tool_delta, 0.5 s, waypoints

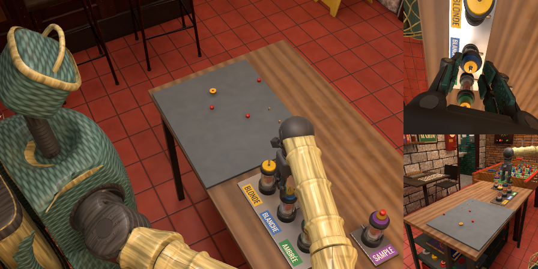R 175 1104 739, 1 100 0, 96 -1 28, 42. Base. Camera 2124, -6 76 65, 100 7 0

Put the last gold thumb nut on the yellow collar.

R579494469501501474503 B500500500
